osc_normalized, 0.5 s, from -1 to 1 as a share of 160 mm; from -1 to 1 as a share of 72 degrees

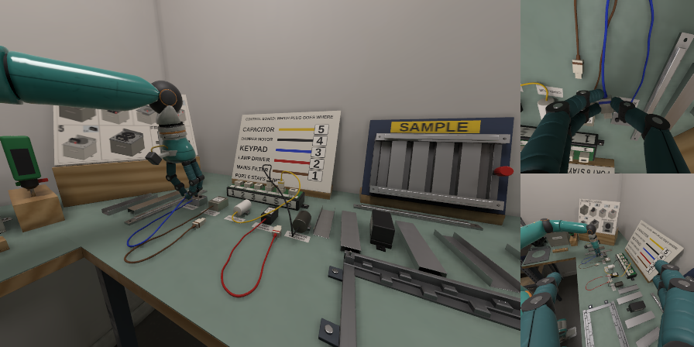R 422 -105 486, 28 86 -43, 96 -28 7, 126, tips 0 -75 146, 12 74 147, -12 74 147. L 508 419 76, 14 1 -99, -10 100 -1, 10, tips 0 13 145, 12 -13 147, -12 -15 147. Base. Head 26 14. Camera 192 41 241, 87 43 -25, 44 -90 0

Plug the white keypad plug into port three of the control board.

[0.000, 0.000, 0.000, 0.000, 0.000, 0.000, -1.00, 0.000, 0.000, 0.000, 0.000, 0.000, 0.000, 0.000, 0.000, 0.000, 0.234, -0.163, 0.231, -0.195, -0.284, 0.557, 1.00, 0.000, 0.000, 0.000, 0.000, 0.000, 0.000, 0.000, 0.000, 0.000, 0.000, 0.000, 0.000, 0.000, 0.000]
